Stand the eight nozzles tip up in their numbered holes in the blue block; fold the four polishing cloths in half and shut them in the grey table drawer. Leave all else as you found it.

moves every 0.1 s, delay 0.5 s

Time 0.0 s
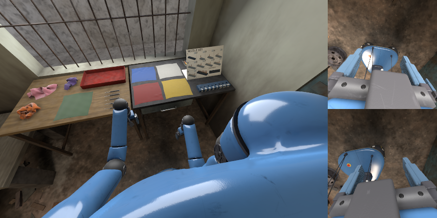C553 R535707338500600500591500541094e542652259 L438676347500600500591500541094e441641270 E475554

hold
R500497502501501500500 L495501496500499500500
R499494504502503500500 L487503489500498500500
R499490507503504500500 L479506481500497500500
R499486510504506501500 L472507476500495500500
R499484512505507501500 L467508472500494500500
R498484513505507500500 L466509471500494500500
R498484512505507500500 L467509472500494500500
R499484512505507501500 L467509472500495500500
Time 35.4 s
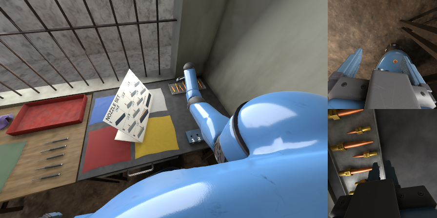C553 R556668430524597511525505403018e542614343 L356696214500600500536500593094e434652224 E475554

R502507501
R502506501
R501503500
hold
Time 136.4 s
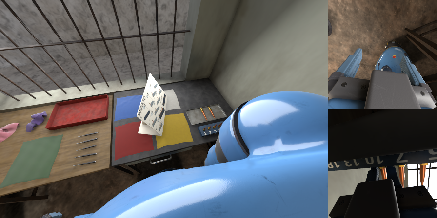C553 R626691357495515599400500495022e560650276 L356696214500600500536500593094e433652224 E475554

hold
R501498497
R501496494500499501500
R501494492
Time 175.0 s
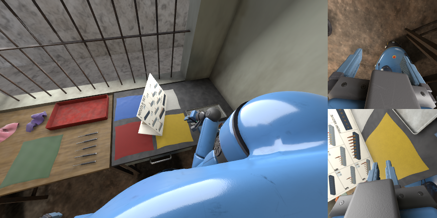C553 R537667351462585536582549471018e538652261 L356696214500600500536500593094e434652224 E475554

R485515500506488488500
R486516499507488488500
R488518498507489488500
R491517497506490490500
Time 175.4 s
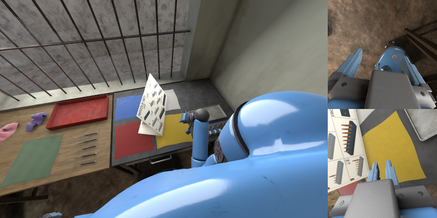C553 R529672351473589536594533491018e540652257 L356696214500600500536500593094e434652224 E475554

R494515497505492492500
R496513497503496496500
R498512497501499498500
R499507497
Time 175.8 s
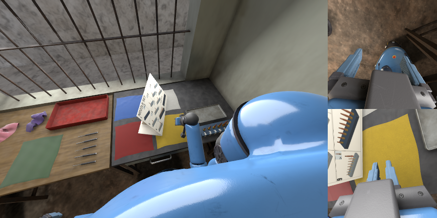C553 R522679351483590541598514511018e543651252 L356696214500600500536500593094e434652224 E475554

R500502499
R500500500
hold
B500499500
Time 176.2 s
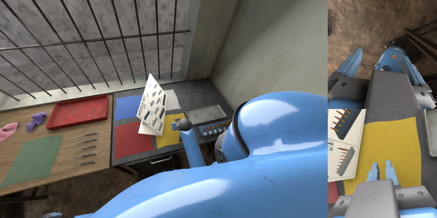C553 R519686350489588546597500523018e547650248 L356696214500600500536500593094e433652224 E475554

B501492500
B503479500
B504465500
B505455501
B506449501
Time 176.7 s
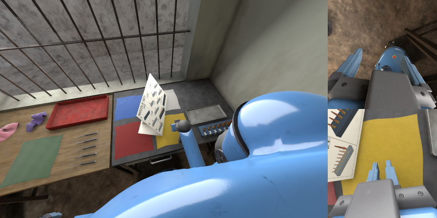C553 R519688349490588546597500523018e547649247 L356696214500600500536500593094e433652224 E475554

B507447500
B506451500
B505460500
B504473501
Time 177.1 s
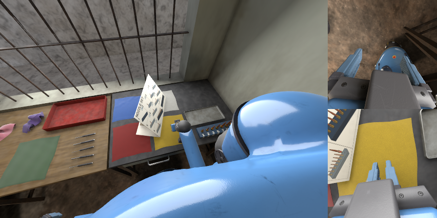C553 R520687350490588546597499523018e550649248 L357697215501600500536499593094e436652226 E475554

B502487500
hold
hold
hold
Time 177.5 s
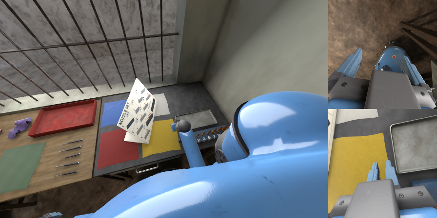C553 R518688349489588545597500523018e546649246 L355695214500600500536500593094e432652224 E476554

hold
hold
hold
hold
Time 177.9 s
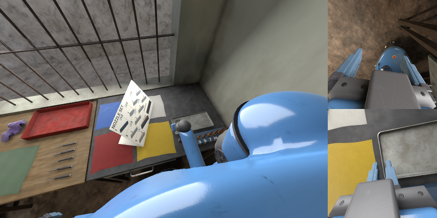C553 R518688349489588545597500523018e546649246 L355695214500600499536501593094e432652224 E476554

hold
hold
R499500499
R501505499
